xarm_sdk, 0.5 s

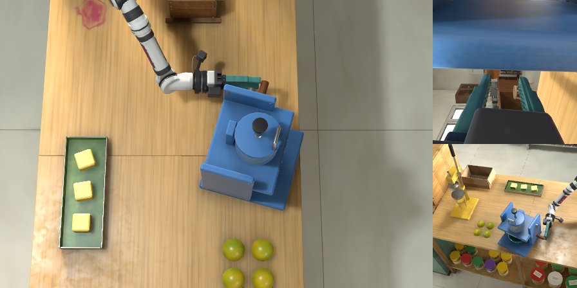R -75 662 103, -71 70 -9, 4 -8 -100, 37. Camera 487 1089 1954, -19 -20 -96, -71 71 -1
arm.set_servo_cartesian([-74.7, 662.2, 102.8, -94.9, 1.5, 45.5])
arm.set_gripper_position(396)

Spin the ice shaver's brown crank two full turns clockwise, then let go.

arm.set_servo_cartesian([-70.2, 670.9, 127.1, -101.0, 2.6, 43.4])
arm.set_gripper_position(393)
